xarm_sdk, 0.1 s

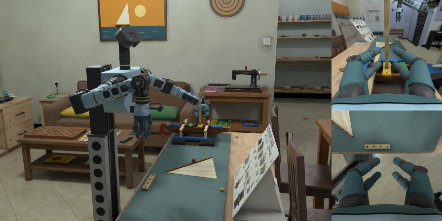R 301 -541 263, 0 0 -100, 0 -100 0, 26, tips 19 -21 131, 19 21 131, -19 21 131, -19 -21 131. L 462 255 167, -1 -100 0, -100 1 -1, 24, tips 18 20 131, 19 -20 131, -19 -20 131, -19 20 131. Base. Camera 683 -1881 687, -20 95 -23, 98 20 -2
right.set_servo_cartesian([300.5, -541.5, 263.2, -179.8, -0.2, -0.2])
right.set_gripper_position(199)
right.move_thumb(18.5, -21.1, 131.2)
right.move_index(18.6, 21.3, 131.1)
right.move_middle(-18.6, 20.9, 131.1)
right.move_ring(-18.6, -21.1, 131.4)
left.set_servo_cartesian([462.1, 254.7, 167.1, -101.1, -89.5, -169.4])
left.set_gripper_position(182)
left.move_thumb(18.5, 20.1, 131.2)
left.move_index(18.6, -20.1, 131.3)
left.move_middle(-18.6, -20.1, 130.9)
left.move_ring(-18.6, 20.0, 130.9)
base.move(0.0, 0.0, 0.0)

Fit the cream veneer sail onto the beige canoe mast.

right.set_gripper_position(198)
right.move_index(18.6, 21.1, 131.1)
right.move_middle(-18.6, 21.0, 131.1)
right.move_ring(-18.6, -21.9, 131.3)
left.set_servo_cartesian([462.2, 257.0, 167.9, -101.8, -89.5, -168.8])
left.move_thumb(18.5, 20.0, 131.2)
left.move_index(18.6, -20.0, 131.3)
left.move_middle(-18.6, -20.6, 130.8)
left.move_ring(-18.6, 20.4, 131.0)
base.move(0.0, -0.2, 0.0)
